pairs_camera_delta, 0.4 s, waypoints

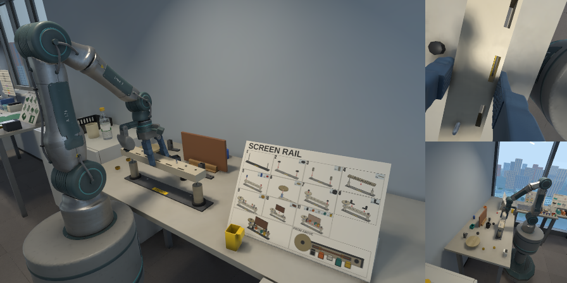R -242 85 1127, 17 95 26, -64 31 -71, 56. Base. Camera 588, -7 -94 -34

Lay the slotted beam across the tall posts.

position x=+0 y=+9 z=+4 rotation rx=+0.2 ry=+0.0 rz=+0.4 grip=-10 | base forward=+0 left=+0 turn_left=+0.0
